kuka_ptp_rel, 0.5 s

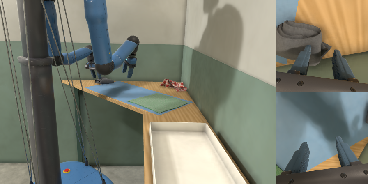R joints -13 4 112 17 -105 34, 458 -63 931, 10 32 -94, 24 91 33, 59. L joints 12 0 102 2 -83 -2, 493 294 843, 31 3 -95, -16 99 -2, 47. Torso joints 730. Base. Camera -634 -1099 1241, 73 62 -28, 65 -76 2

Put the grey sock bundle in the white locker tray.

R: PTP_REL {A1 -12.12, A2 8.25, A3 -13.42, A4 -1.19, A5 8.89, A6 9.44}
R: GRIP(61.7)
L: PTP_REL {A1 2.27, A2 -1.48, A3 11.59, A4 -0.14, A5 -9.04, A6 0.01}
